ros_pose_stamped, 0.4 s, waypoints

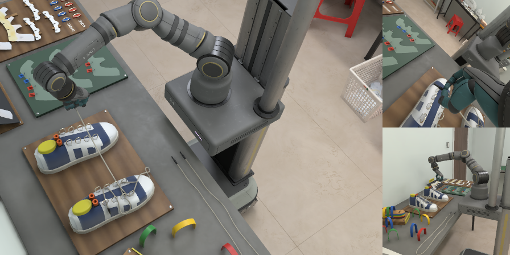R 486 -119 988, 26 -7 -96, -96 0 -26, 0, tips 15 33 90, 16 46 91, 5 37 53. Base. Camera 720 670 2103, -37 -41 -83, -82 56 9
pose: {position: {x: 0.4860, y: -0.1188, z: 0.9884}, orientation: {x: -0.697, y: 0.704, z: -0.119, w: 0.068}}
gripper: {position: 0.0000}
thumb: {thumb_x: 0.0148, thumb_y: 0.0327, thumb_z: 0.0900}
index: {index_x: 0.0160, index_y: 0.0460, index_z: 0.0914}
middle: {middle_x: 0.0051, middle_y: 0.0372, middle_z: 0.0532}
base: {forward: 0.0000, left: 0.0000, turn_left: 0.000}

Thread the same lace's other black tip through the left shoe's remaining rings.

pose: {position: {x: 0.4765, y: -0.0788, z: 0.9939}, orientation: {x: -0.797, y: 0.585, z: -0.132, w: 0.076}}
thumb: {thumb_x: 0.0156, thumb_y: 0.0384, thumb_z: 0.0873}
index: {index_x: 0.0170, index_y: 0.0401, index_z: 0.0880}
middle: {middle_x: 0.0051, middle_y: 0.0372, middle_z: 0.0531}
